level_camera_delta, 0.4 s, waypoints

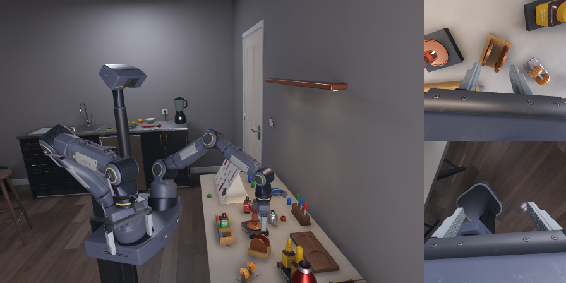R -261 480 679, 0 100 0, -71 0 -71, 110. L 198 657 1009, 0 100 0, -11 0 -99, 50. Base. Camera 808, -1 26 97, 100 4 0

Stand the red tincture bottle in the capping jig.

R499499501500500500500 L499499501500500500500 B533493480
